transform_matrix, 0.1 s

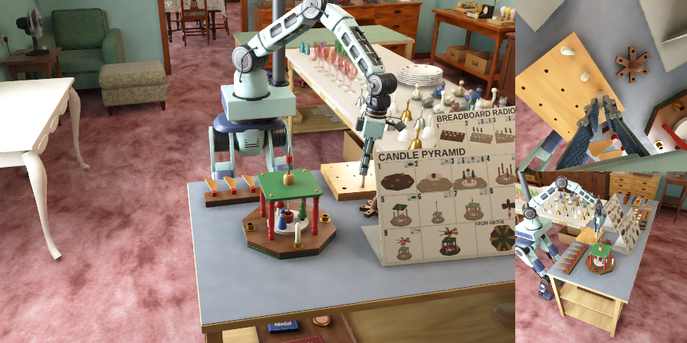R 517 287 100, -4 -10 -99, 94 -34 0, 12. Base. Camera 1824 -276 794, -88 14 -45, 17 99 -2
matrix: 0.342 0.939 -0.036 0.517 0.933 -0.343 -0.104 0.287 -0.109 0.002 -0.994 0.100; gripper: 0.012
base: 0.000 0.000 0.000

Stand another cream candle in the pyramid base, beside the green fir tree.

matrix: 0.329 0.944 -0.034 0.534 0.938 -0.331 -0.104 0.269 -0.109 0.003 -0.994 0.117; gripper: 0.006
